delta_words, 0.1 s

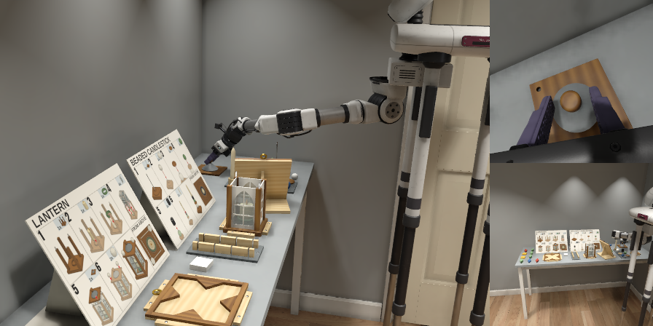R -134 622 2151, -60 75 27, 42 1 91, 46. Base. Camera 672, 1 28 96, 100 -3 0

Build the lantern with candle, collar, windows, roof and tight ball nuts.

R near 1 close 29 B500500500
